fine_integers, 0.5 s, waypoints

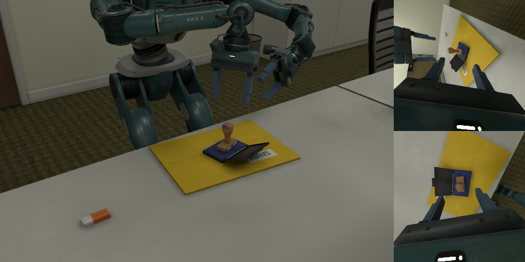R 557 -112 167, 11 -18 -98, -86 -51 -1, 74. L 490 67 129, 18 -90 -41, -8 40 -91, 66. Camera 1288 -694 584, -73 48 -49, 55 84 0
55696,-11247,16679,26274,-15028,2854,7358,49009,6655,12885,-2481,25408,-16463,6630

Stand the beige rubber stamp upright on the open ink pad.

55673,-11164,18386,26268,-15019,2809,7998,49024,6666,12897,-2477,25408,-16456,6630
